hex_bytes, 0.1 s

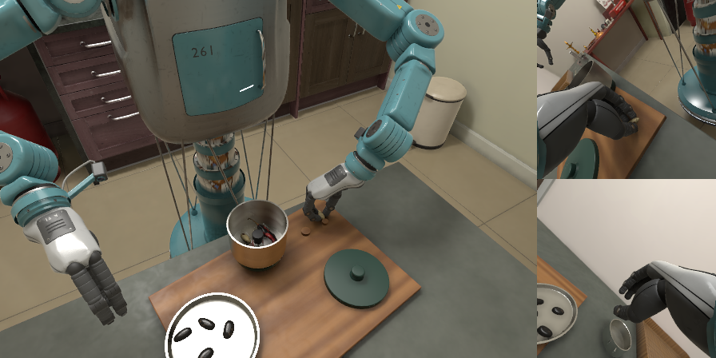R -204 438 213, 31 87 -39, 54 -49 -69, 23, tips 15 28 124, 23 66 125, 6 66 126. L 119 606 508, 0 100 1, 96 0 29, 7, tips 15 -35 125, 24 -56 126, 6 -57 125. Base. Camera 633, 0 70 71, 100 0 0

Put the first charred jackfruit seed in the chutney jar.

800800800800800800C458008008008008008008008008007FD7FE7F0800800800FFF800800800800800800800800800800800800
